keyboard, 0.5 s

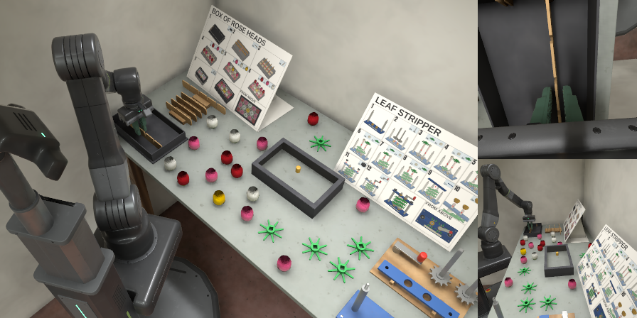R -351 1115 1067, 0 100 0, -70 0 -72, 16. Base. Camera 1151, 0 77 64, 100 0 0

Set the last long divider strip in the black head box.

> d3 r30 w3
